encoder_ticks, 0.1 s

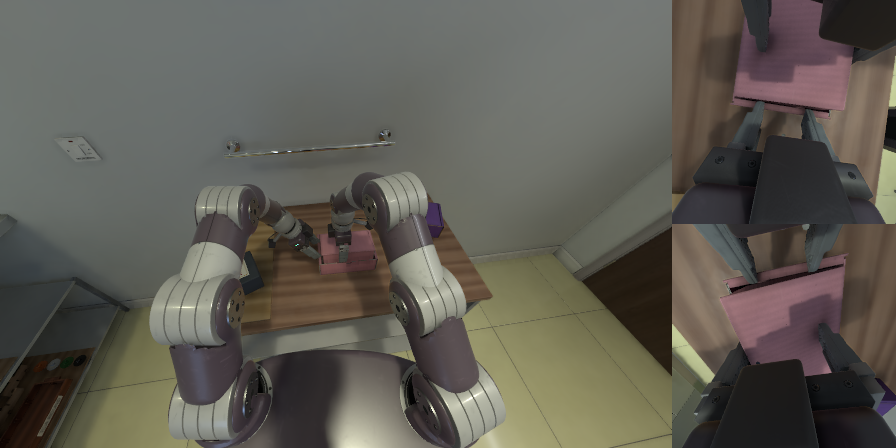R joints -21 52 -10 96 -1 40 -75, 503 -18 94, 4 1 -100, 99 11 5, 94. L joints 0 33 34 77 48 44 -122, 507 75 79, 6 -51 -86, -99 -10 -1, 55. Torso joints 679. Base. Head 0 48. Camera 18 0 754, 67 0 -74, 0 -100 0
1807,2644,1931,3135,2042,2501,1197,94,2049,2421,2433,2921,2591,2546,662,55,679,0,0,2048,2049,2595

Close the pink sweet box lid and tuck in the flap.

1799,2614,1944,3182,2043,2489,1203,94,2043,2432,2437,2918,2586,2533,664,55,678,0,0,2048,2049,2595
